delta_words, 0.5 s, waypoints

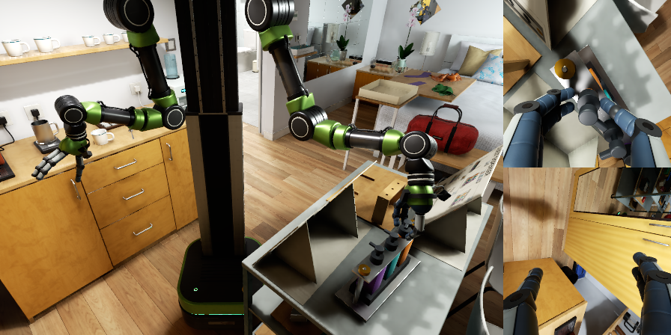R -645 546 823, -45 77 -46, -29 -61 -74, 126, tips 0 -75 146, 12 74 147, -12 74 147. L 429 584 612, -1 100 2, 0 2 -100, 36, tips 0 27 146, 12 -26 146, -12 -25 146. Base. Camera 744, 0 53 85, 100 0 0

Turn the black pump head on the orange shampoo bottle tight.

R right 0 tipaway 0i500500500m500500500 L up 1 near 2 tipnear 1 ccw 4 close 25t500493499i500506500m500507500 B500500500
